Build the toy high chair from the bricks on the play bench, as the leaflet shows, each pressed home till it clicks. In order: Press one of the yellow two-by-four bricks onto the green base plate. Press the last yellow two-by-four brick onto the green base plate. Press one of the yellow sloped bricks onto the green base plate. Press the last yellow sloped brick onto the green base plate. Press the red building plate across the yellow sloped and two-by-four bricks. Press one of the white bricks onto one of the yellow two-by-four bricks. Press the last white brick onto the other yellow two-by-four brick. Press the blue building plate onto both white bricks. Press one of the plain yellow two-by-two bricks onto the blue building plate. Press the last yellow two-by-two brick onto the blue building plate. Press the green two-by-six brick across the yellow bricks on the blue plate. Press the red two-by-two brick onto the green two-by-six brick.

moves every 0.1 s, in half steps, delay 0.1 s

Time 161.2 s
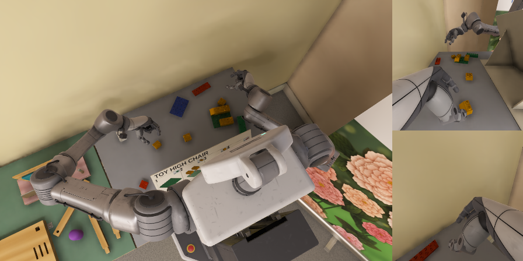C571 R553803415437573527539500592027t514521634i517581635m507547580r489544571e639783320 L465815348538584461428500431029t514480634i516419636m507453580r489456571e397735283

L514538485500502500500
L515538483
L513530484
L510522489
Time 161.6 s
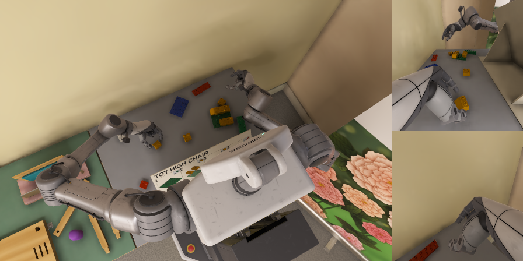C571 R553804415437573527539500592027t514521634i517581635m507547580r489544571e639783320 L467823345537584460427500432029t514480634i516419636m507453580r489456571e399740282

L508514493
L504506496
hold
hold
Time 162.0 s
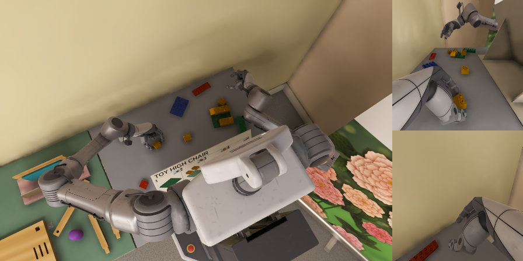C571 R553804415437573527539500592027t514521634i517581635m507547580r489544571e639783320 L468826344537584460427500432029t514480634i516419636m507453580r489456571e400742282

L501500498t501498500i500502500
Lt501495500i500505500
L501498498t501495500i500505500
Lt501496500i500505500
Lt501496500i500505500
